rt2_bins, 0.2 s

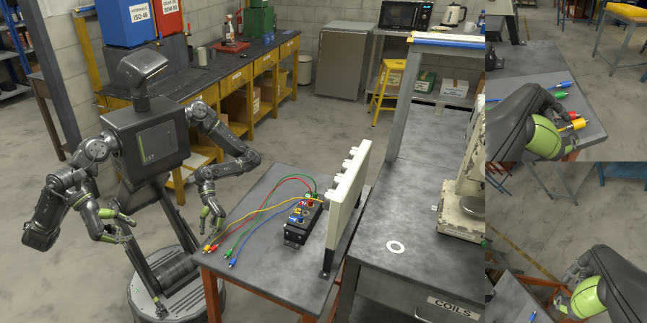R 442 -300 285, 39 77 -51, 64 -62 -45, 10, tips 15 29 125, 15 65 125, 7 43 74, -10 40 66, -21 39 59. L 394 -23 51, 18 -63 -75, -96 -30 2, 10, tips 15 -28 124, 16 -64 125, 6 -44 75, -10 -40 66, -22 -39 60. Base. Camera 1182 -529 947, -63 56 -54, 68 74 -3

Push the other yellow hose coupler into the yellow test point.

0 128 128 128 128 128 128 230 128 128 128 128 128 128 128 128 128 128 128 128 128 128 128 128 128 128 128 128 129 227 128 128 128 128 128 128 128 128 128 128 128 128 128 128 128 128 128 128
